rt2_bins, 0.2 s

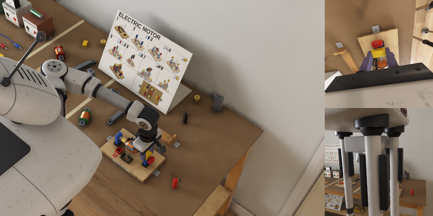R 580 -61 887, 1 -1 -100, -100 0 -1, 36. Base. Camera -135 -620 2277, 52 37 -77, 63 -78 5

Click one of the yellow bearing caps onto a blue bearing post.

0 128 128 128 128 128 128 136 128 128 128
